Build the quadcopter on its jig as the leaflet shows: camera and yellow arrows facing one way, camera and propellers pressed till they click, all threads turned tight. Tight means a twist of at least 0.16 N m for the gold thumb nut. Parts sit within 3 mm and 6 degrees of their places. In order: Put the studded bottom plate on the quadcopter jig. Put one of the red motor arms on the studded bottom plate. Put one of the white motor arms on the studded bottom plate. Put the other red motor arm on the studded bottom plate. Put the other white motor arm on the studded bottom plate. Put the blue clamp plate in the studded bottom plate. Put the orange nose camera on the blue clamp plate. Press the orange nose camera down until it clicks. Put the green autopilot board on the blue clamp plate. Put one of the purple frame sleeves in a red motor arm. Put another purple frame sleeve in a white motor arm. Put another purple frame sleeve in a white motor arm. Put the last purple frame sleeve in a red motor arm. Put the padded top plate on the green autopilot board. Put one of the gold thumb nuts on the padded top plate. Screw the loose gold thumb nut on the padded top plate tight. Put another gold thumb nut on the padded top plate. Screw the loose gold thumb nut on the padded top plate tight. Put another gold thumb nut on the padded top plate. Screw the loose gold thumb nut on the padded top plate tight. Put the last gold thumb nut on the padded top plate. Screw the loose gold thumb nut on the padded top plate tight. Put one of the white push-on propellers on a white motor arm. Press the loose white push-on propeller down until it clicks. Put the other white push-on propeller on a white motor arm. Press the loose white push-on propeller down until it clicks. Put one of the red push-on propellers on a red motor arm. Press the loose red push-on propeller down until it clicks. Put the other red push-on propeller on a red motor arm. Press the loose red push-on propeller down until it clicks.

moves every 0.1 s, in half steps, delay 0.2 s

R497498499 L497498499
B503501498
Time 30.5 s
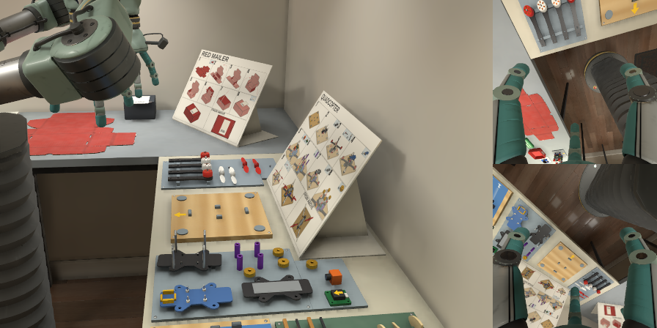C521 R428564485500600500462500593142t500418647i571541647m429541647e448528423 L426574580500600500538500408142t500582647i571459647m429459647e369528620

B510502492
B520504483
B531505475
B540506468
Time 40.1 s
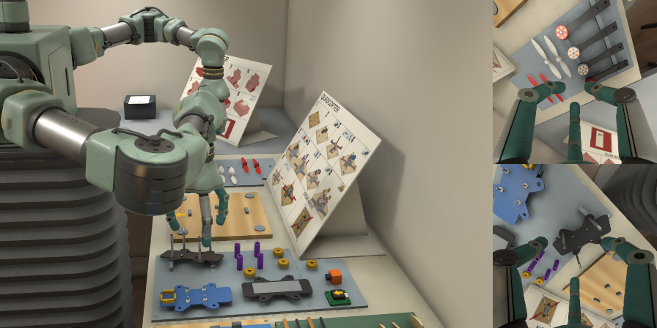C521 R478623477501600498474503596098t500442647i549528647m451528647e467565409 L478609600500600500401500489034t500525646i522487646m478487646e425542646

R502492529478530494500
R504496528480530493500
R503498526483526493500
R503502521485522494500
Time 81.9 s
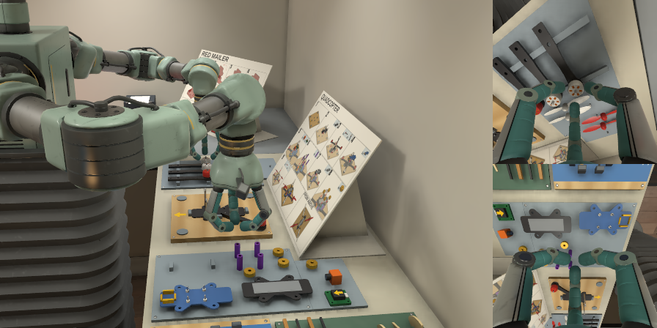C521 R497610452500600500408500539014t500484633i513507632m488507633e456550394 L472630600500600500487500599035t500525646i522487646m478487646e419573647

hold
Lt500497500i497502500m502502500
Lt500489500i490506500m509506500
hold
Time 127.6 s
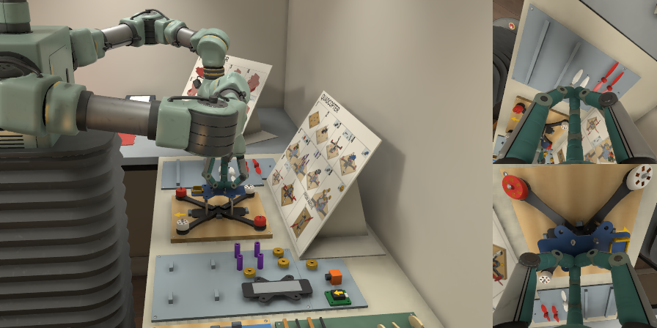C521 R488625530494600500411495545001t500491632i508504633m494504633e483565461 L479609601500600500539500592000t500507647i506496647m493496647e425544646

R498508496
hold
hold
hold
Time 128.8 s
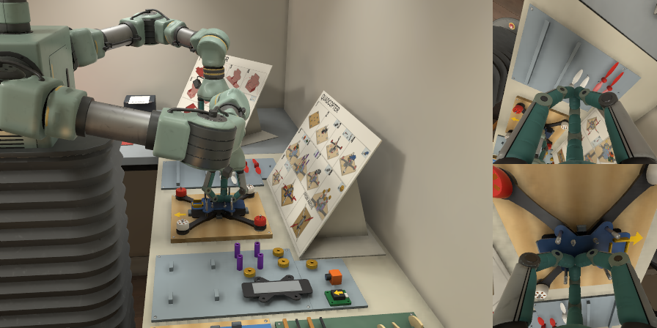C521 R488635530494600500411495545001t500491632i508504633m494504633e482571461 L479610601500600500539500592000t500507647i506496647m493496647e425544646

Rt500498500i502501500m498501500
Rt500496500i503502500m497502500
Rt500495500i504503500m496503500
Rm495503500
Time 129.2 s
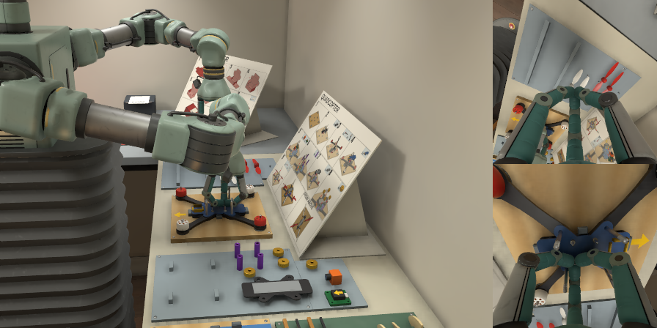C521 R488637531494600500411495545003t500490632i509504633m492504633e482572461 L479609601500600500539500592000t500507647i506496647m493496647e425544646

Rt500498500
Rm498501500
hold
hold
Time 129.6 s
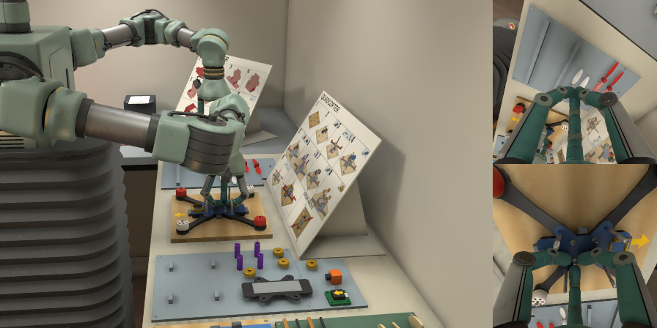C521 R488637531494600500411495545013t500486632i513507633m488507633e482573461 L479609601500600500539500592000t500507647i506496647m493496647e425544646

R498480496
R498460496
R498430496
R499410498
R499400498
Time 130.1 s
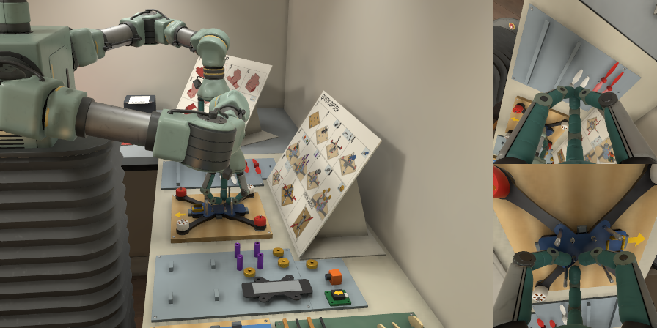C521 R488634530494600500411495545013t500485632i513507633m488507633e482571461 L479610601500600500539500592000t500507647i506496647m493496647e425544646

R497408499
R496434497
hold
hold
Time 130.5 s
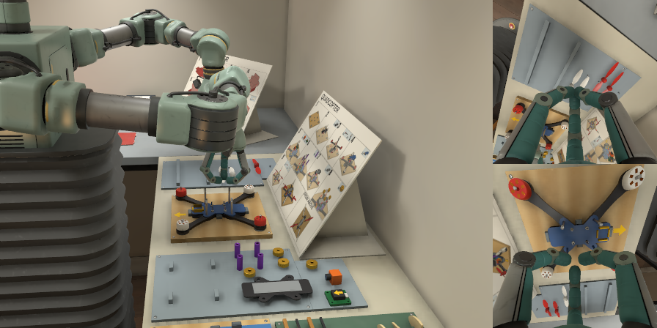C521 R488620530494600500411495545013t500485632i513507633m488507633e483562460 L479609601500600500539500592000t500507647i506496647m493496647e425544646

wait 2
Rt500500501
Rt500492507i507504506m493504506
Rt500472515i524515515m475515515
Rt500451516i544526516m456526516
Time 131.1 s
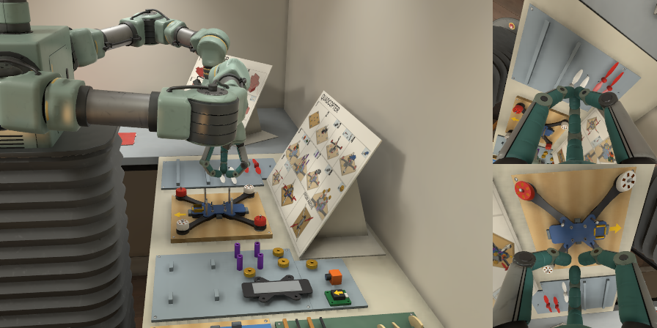C521 R488617530494600500411495545013t500485632i513507633m488507633e484559460 L479610601500600500539500592000t500507647i506496647m493496647e425544646

Rt500448508i545527509m454527509
Rt500459499i537521499m463521499
hold
hold
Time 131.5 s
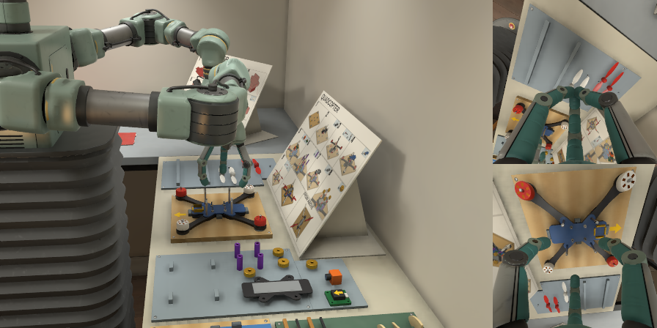C521 R488617530494600500411495545102t500440650i551529651m449530651e484559460 L479609601500600500539500592000t500507647i506496647m493496647e425544646

Rt500497499
hold
hold
R501498490500498500500t500506500i496498500m504498500
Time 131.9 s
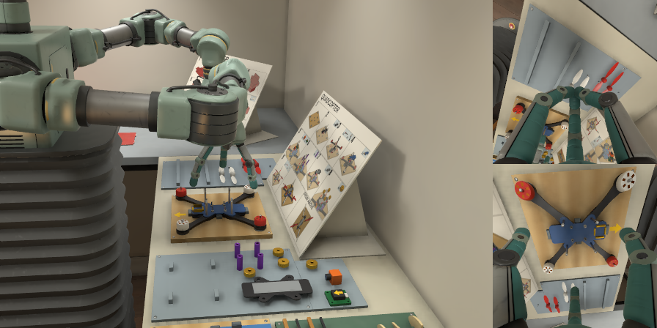C521 R488617530494600500411495545142t500419647i570540647m430541647e484559460 L479609601500600500539500592000t500507647i506496647m493496647e425544646

R504498482500494500500t500513500i489494500m511494500
R510498469500492500500t500512500
R512500459502488499500t500510500i491495500m510494500
R518500449502486499500t500506500i491495500m510494500
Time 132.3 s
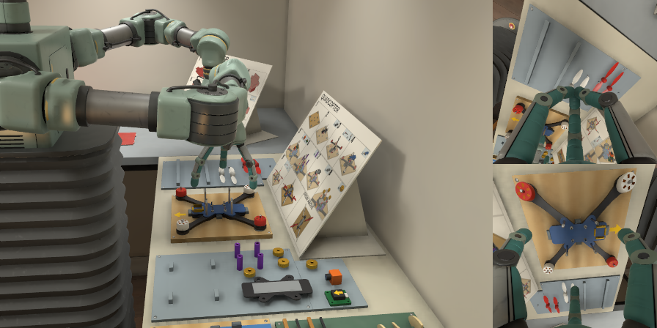C521 R488617530494600500411495544136t500424647i566538647m434538647e484559460 L479610601500600500539500592000t500507647i506496647m493496647e425544646

R520502441502482499500t500505500i490494500m510494500
R529502432501480497500t500505500i490494500m510494500
R532502425501478497500t500506500i490494500m510494500
R536502424501478497500t500507500i490494500m510494500
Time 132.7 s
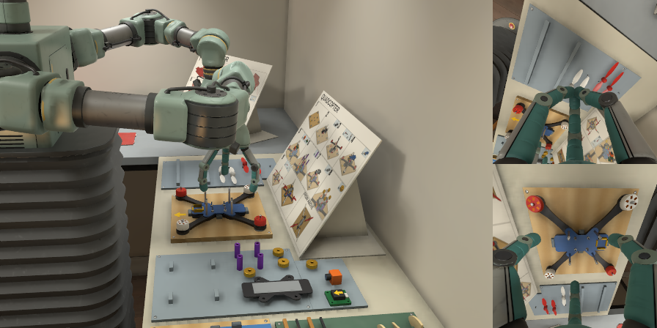C521 R491617523494600500408495538109t500435647i554531647m447531647e483558453 L479609601500600500539500592000t500507647i506496647m493496647e425544646

R537504423502476499500t500508500i490494500m510494500
R540504423502476499500t500509500i490494500m510494500
R542506422501476497500t500509500i490494500m510494500
R545504423501476497500t500509500i489494500m511494500
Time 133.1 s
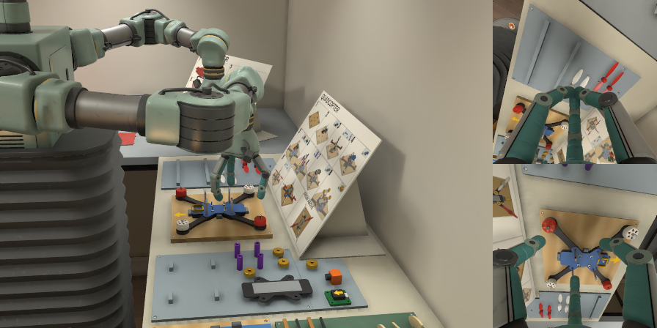C521 R497618512496600500404496526086t500443647i542524647m459524647e482557443 L479609601500600500539500592000t500507647i506496647m493496647e425544646

R546504425501478497500t500511500i489494500m511494500
R548504426501478497500t500512500i490494500m510495500
R549506427501478497500t500512500i495497500m505497500
R549506427501478497500t500513500i496498500m503498500
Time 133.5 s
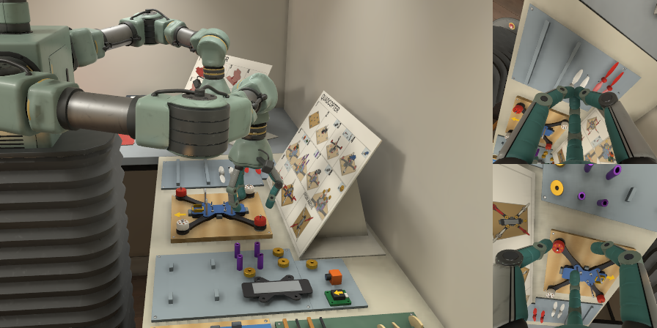C521 R504619500496600500401496514060t500455647i530517647m471517647e480555434 L479609601500600500539500592000t500507647i506496647m493496647e425544646

R552506428499478498500t500502499i497498499m503498499
R553506430499478498500t500504498i492496497m507496497
R556506431499478498500t500502500i499499500m501499500
R555506434501478497500t500506499i496498499m504498499
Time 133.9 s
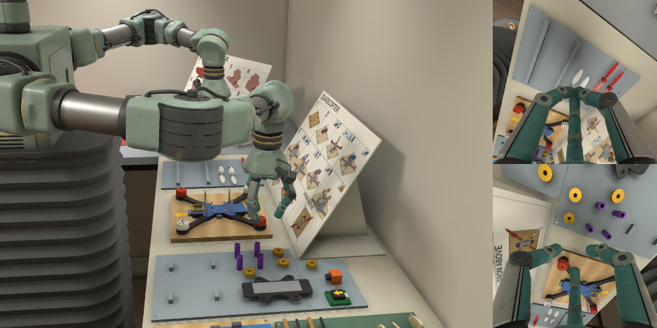C521 R512621489497600501400497502041t500469647i524514647m477514647e478554428 L479609601500600500539500592000t500507647i506496647m493496647e425544646

R556506435501480497500t500508499i494497498m506497498
R559508436501480497500t500502501i502501501m498501501
R559508436501480497500t500500501
R559510438501480497500m494503502
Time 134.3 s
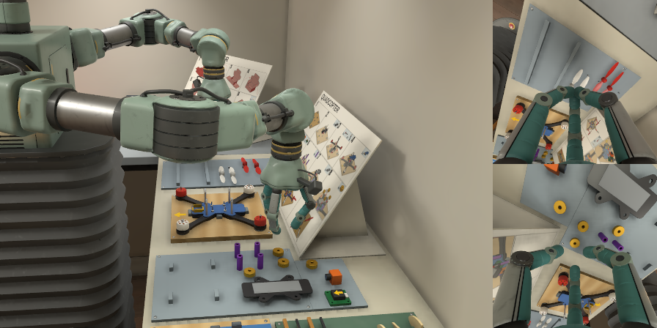C521 R521622479498600500401498490030t500473645i519511645m481511645e477554424 L479609601500600500539500592000t500507647i506496647m493496647e425544646

R558510439499480498500
R559512441499480498500
R559512445499482498500
R555514450501484497500
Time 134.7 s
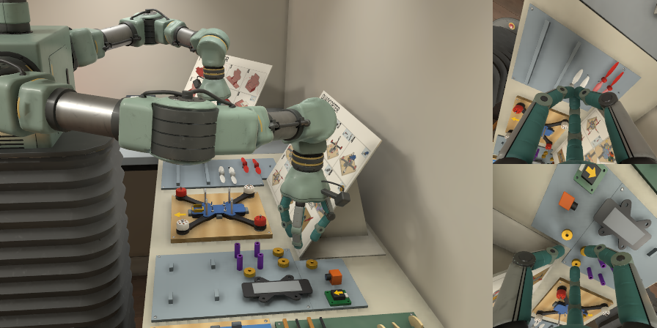C521 R530624469499600500402499479036t500473646i522513647m478513647e477554424 L479609601500600500539500592000t500507647i506496647m493496647e425544646

R548514453501486497500
R539516463501488497500
R531516469499490498500
R522516479499492498500
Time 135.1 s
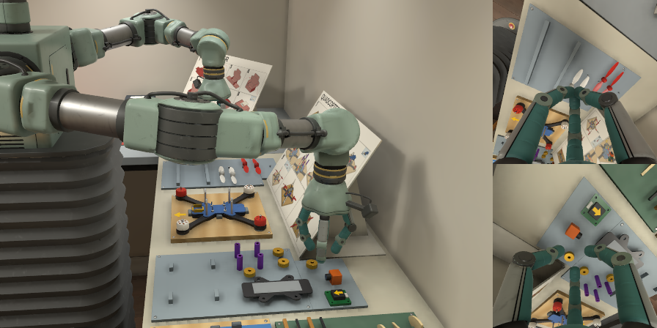C521 R539626461499600501405500470036t500473647i522513647m477513647e478555427 L479609601500600500539500592000t500507647i506496647m493496647e425544646

R513512486
R505508493
hold
hold
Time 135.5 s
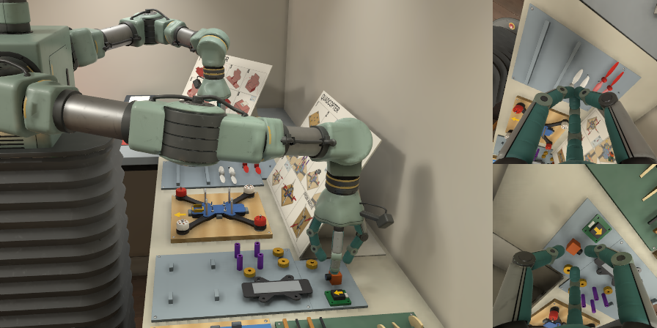C521 R544629457500600500406500465036t500473647i522513647m477513647e479557431 L479609601500600500539500592000t500507647i506496647m493496647e425544646

L497498499
hold
hold
hold
hold
R496496500
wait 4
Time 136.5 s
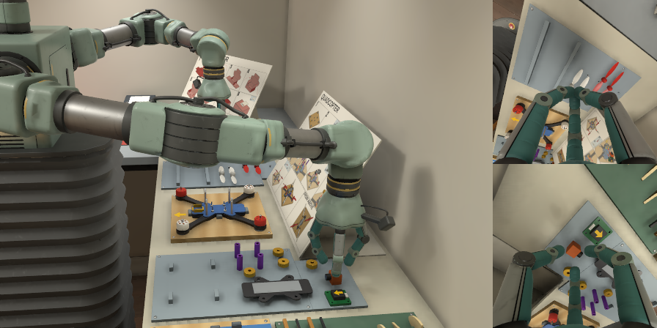C521 R545630457500600500406500465036t500473647i522513647m477513647e479558431 L479610601500600500539500592000t500507647i506496647m493496647e425544647

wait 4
R496502500500508500500
R496506502500518500500
R495516503500526500500
R496524505500528500500
R495530503500522500500
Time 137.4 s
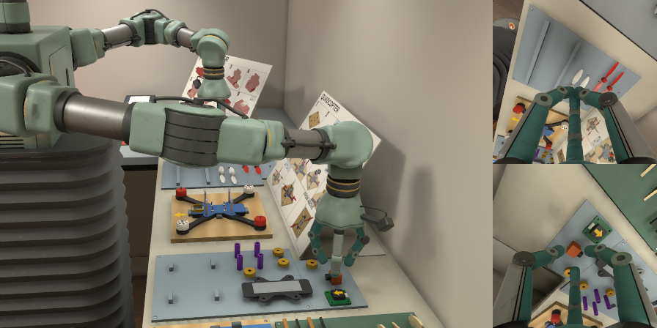C521 R544630457500600500405500470036t500473647i522513647m477513647e479558431 L479610601500600500539500592000t500507647i506496647m493496647e425544647

R496528502
R496518500
hold
hold
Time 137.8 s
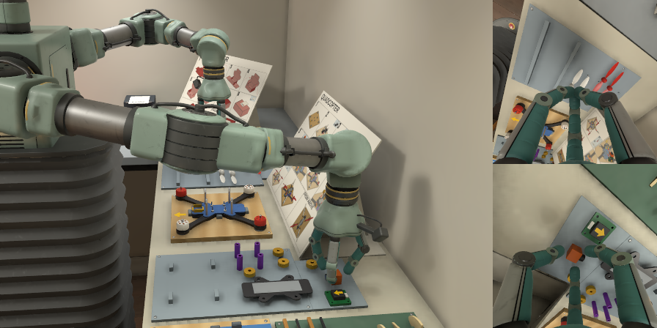C521 R544635457500600500402500481036t500473647i522513647m477513647e479561432 L479610601500600500539500592000t500507647i506496647m493496647e425544647

Rt500504500i496498500m504498500
Rt500512500i489494500m511494500
Rt500512500i489494500
Rt500512500i490494500m511494500
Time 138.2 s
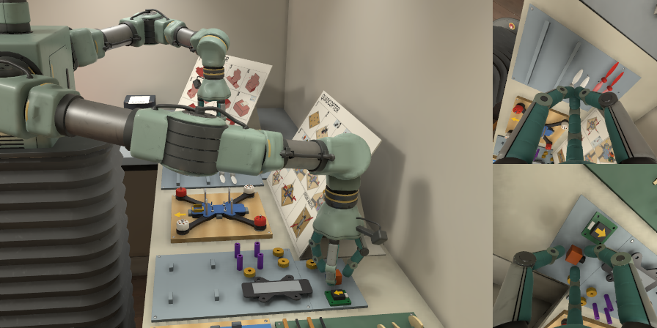C521 R544636457500600500402500481033t500475647i521512647m479512647e479562432 L479610601500600500539500592000t500507647i506496647m493496647e425544647

Rt500504497i492495495m507496495
Rt500510493i484490489m516491489
Rt500516489i477487483m522487483
Ri479488486m521488487
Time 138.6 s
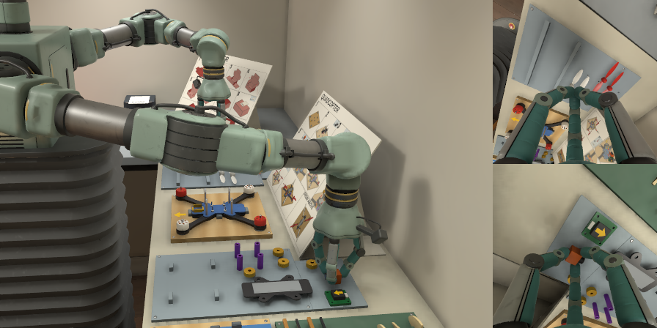C521 R544636457500600500402500481021t500481648i516509648m483510648e479562432 L479610601500600500539500592000t500507647i506496647m493496647e425544647

Rt500516492i480489487
Rm521489488
hold
hold
R497480499
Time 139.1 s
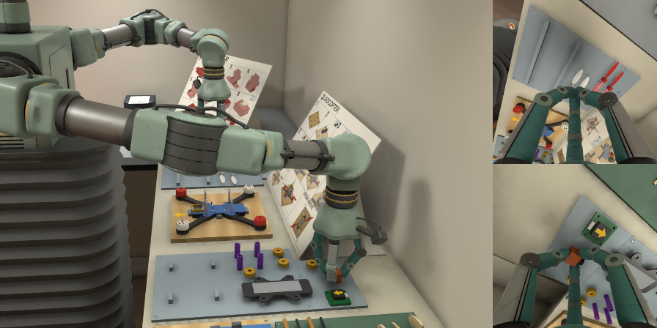C521 R544636457500600500402500481019t500482646i515508646m484509646e479562432 L479610601500600500539500592000t500507647i506496647m493496647e425544646

R494466501
R480454513
R462454530
R436452553500502500500
R415448574
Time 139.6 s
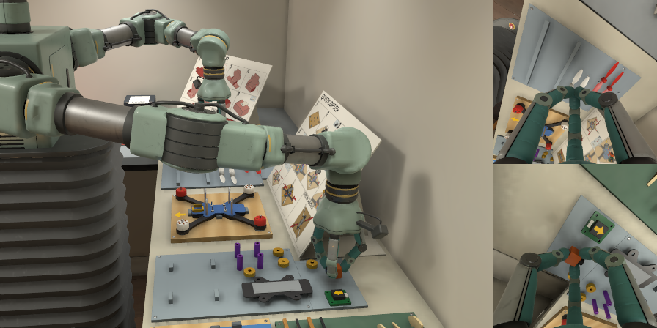C521 R544632458500600500402500481019t500482646i515508646m484509646e479559431 L479610601500600500539500592000t500507647i506496647m493496647e425544646

R397446591
R388446600500502500500
R384450605501504502500e502484499
R380454606
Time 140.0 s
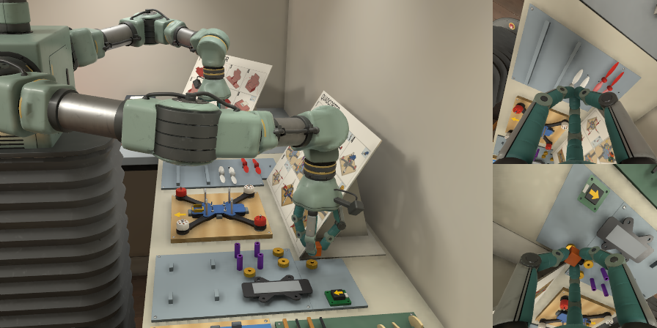C521 R533625468501600500402500482019t500482646i515508646m484509646e477554425 L479610601500600500539500592000t500507647i506496647m493496647e425544647

R380458606501504502500
R380462606
R379466607
R379474607500502500500
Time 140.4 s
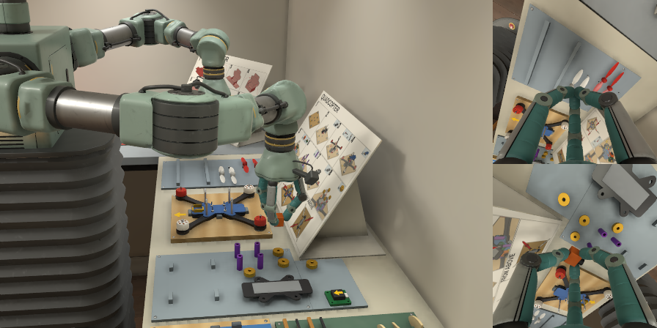C521 R515618484500600500401500484019t500482646i515508646m484509646e477551425 L479610601500600500539500592000t500507647i506496647m493496647e425544646

R378480610501504502500
R378490610
R379506607501504502500
R383522603
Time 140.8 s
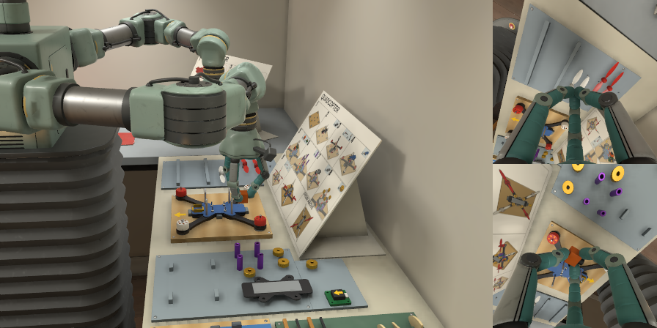C521 R497614501501600500401501485019t500482646i515508646m484509646e480550433 L479610601500600500539500592000t500507647i506496647m493496647e425544646

R399546590
R419566572i480490487
R447572545
R469564522
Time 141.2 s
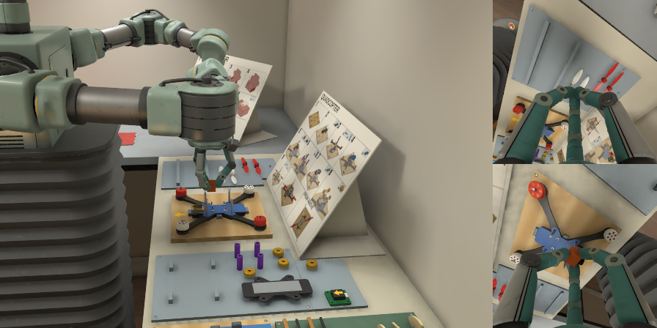C521 R479616518500600500401500487019t500482646i515508646m484509646e483554448 L479610601500600500539500592000t500507647i506496647m493496647e425544646

R486542508502502499500
hold
hold
hold
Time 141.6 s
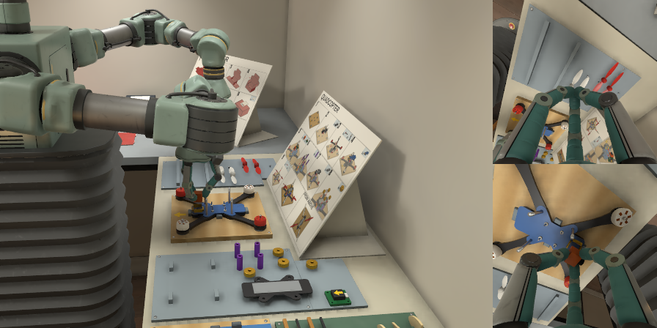C521 R472627524500600500401500487019t500482646i514508646m484509646e483562455 L479610601500600500539500592000t500507647i506496647m493496647e425544646

hold
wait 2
R500496496
hold
hold
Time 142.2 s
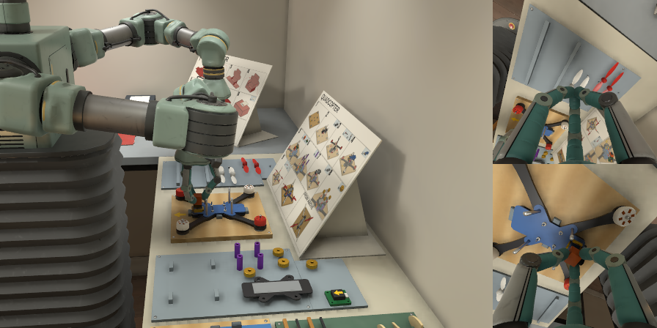C521 R472628525500600500401500488019t500482646i514508646m484509646e483563455 L479610601500600500539500592000t500507647i506496647m493496647e425544646

R499498498
R499498498
hold
hold
Ri481490488m522489487
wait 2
Lt500495498
hold
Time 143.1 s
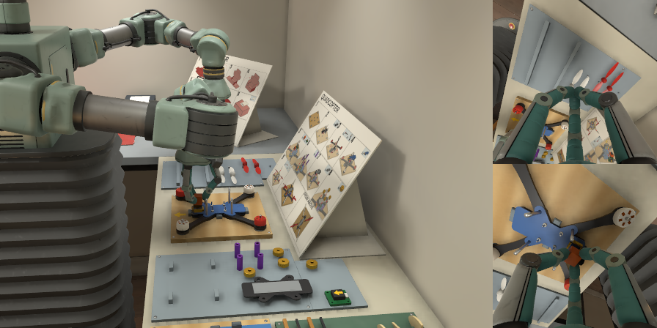C521 R472628524500600500401500488020t500482646i515509646m484509646e483563455 L479610601500600500539500592000t500507647i506496647m493496647e425544646

R498498496500498500500
R498498496501492502500 Lt500496498
R498500496501486502500
R498504496501486502500
R498508496
R498510496
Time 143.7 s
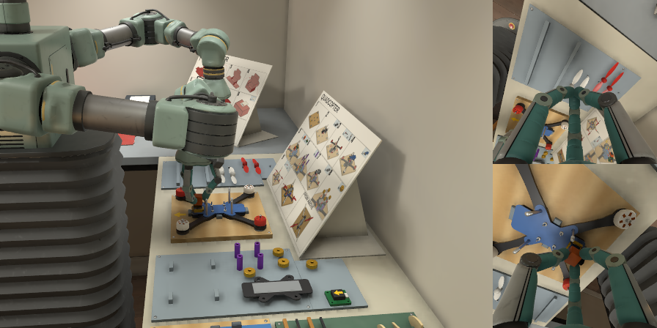C521 R472628524500600501401500483020t500482646i515509646m484509646e483563455 L479610601500600500539500592000t500507647i506495647m493495647e425544646

R498512496
R499512498
R499512498
hold
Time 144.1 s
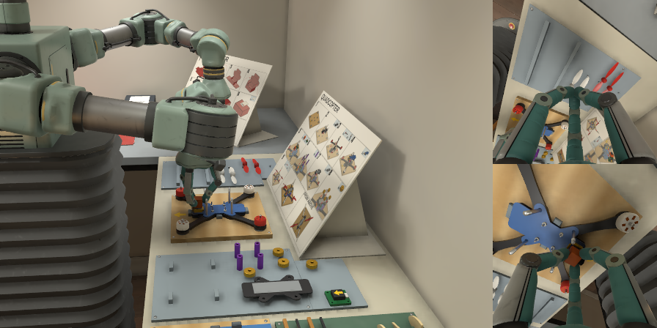C521 R472630524499600501402499481020t500482646i515509646m484509646e483564454 L479610601500600500539500592000t500507647i506495647m493495647e425544646

hold
hold
hold
R496498497t499512494i484492491m518491490
Rt500505498i494497497m507496497
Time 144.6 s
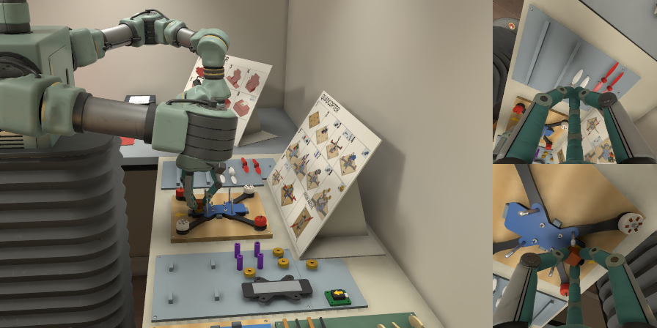C521 R472631524499600501402499481020t500482646i515509646m484509646e483565455 L479610601500600500539500592000t500507647i506495647m493495647e425544646

Rt500499500i501500500m499500500
Rt500498500i501501500m498501500
Rt500497500i502501500m498501500
Rt500496500i503502500m497502500
Rt500495500i506503500m496503500
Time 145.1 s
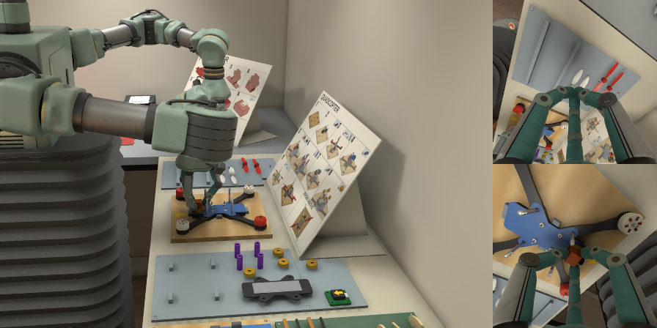C521 R472631524499600501402499481024t500480646i517510646m481510647e483565455 L479610601500600500539500592000t500507647i506495647m493495647e425544646

Ri505503500m497502500
hold
hold
R499496498 L500496496
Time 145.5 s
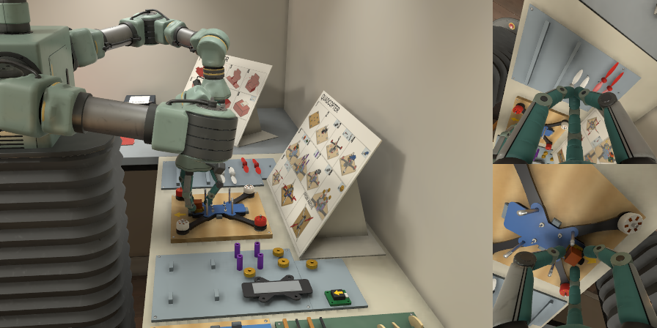C521 R472631524499600501402499481034t500475646i522512646m478512647e483565454 L479610601500600500539500592000t500507647i506495647m493495647e425544646

R499490498t500500501 L504498477499500503500
R499482498t500502501i498498500m503498500 L512502455499500507500
R500474500t500504500i496498500m505498500 L521508418500500512500
R503470501499500498500t500505500i496498500 L532512384499500514500
R503476501t500505500i496498500m505498500 L540516357499498519500
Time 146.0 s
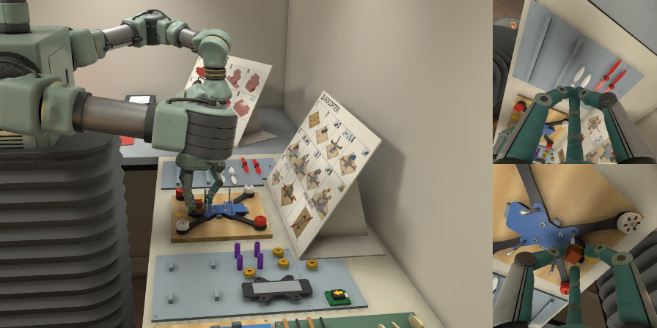C521 R472630524499600501402500481033t500475647i522512646m479512647e483564454 L480610597498600500539501592000t500507647i506495647m493495647e427544645

Rt500505500i496498500m504497500 L545518341497498520500
Rt500505500i496498500m504497500 L546520334496498523500
Rt500505500i496498500m505497500 L545520332496500523500
R497496499t500505500i496497500m505497500 L545522332496500523500t500497498
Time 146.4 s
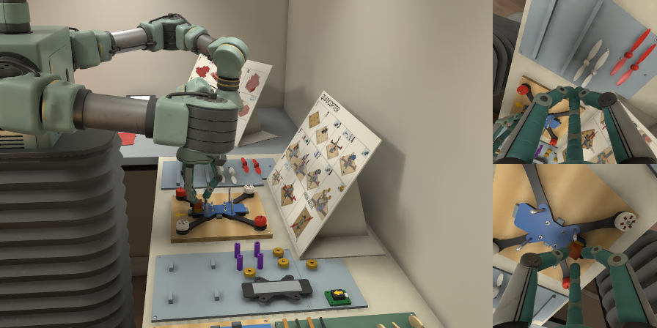C521 R473627524500600500402500481021t500482647i517510646m484509647e483562455 L486613576488599499538505592000t500507647i506495647m493495647e444545632

R497496499500504500500t500505500i496497500m505497500 L545522332496500523500
R499496498500524500500t500505500i496497500m505497500 L545524336497500520500
R499498498500552500500t500505500i496498500m505497500 L543526344497500520500
R499498498500580500500t500505500i495498500m505497500 L534528370497500515500
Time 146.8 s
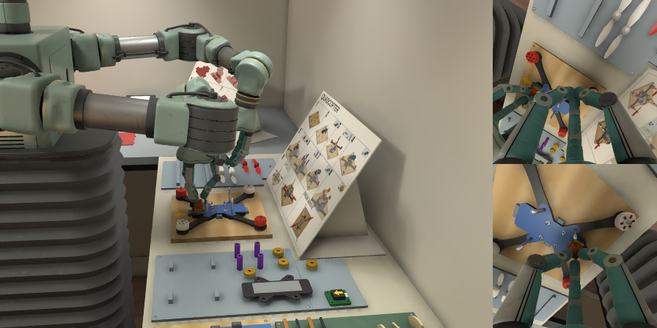C521 R473627524500600500402500481010t500488647i513507647m490506647e483562456 L493616550476597497537512592000t500507646i506496647m493496647e461549609

R497498499500600500500t500505500i495498500m505497500 L524528398498498513500
R497498499500610500500t500505500i495497500m504498499 L501540436t500496498
R496498500500614500500i495497500 L477552467
R496498502500608500500t500505497i495497497m507496496e491546500 L463560486
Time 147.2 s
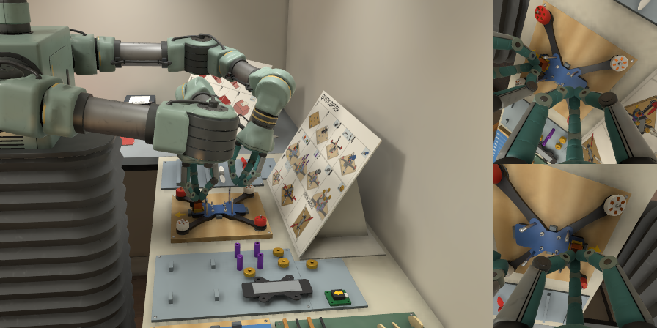C521 R473627524500600500403500522001t500492647i508505647m494504648e483565455 L499621530467594496535516592000t500507646i506496647m493496647e470553585

R496498502500598500500t500505497i495497497m506496496 L459558495
R498498501500570500500 L470548498
R498498501500542500500t500506498i494496497m507495496 L481536499
R500500500 L490526499
